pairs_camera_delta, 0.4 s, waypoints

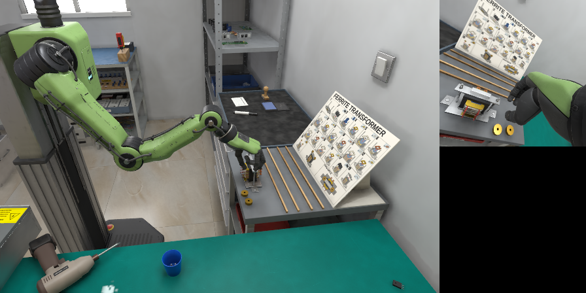R 102 66 919, 11 84 53, 99 -4 -15, 20, tips 15 29 124, 24 65 125, 6 64 125, -10 40 66. Base. Camera 1519, -1 -84 -54

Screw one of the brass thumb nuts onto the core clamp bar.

position x=-3 y=+93 z=-12 rotation rx=+2.0 ry=+6.8 rz=+9.9 grip=+15 thumb thumb_x=+0 thumb_y=-7 thumb_z=+0 index index_x=+0 index_y=+7 index_z=+0 middle middle_x=+0 middle_y=+8 middle_z=+0 ring ring_x=+0 ring_y=-1 ring_z=+0
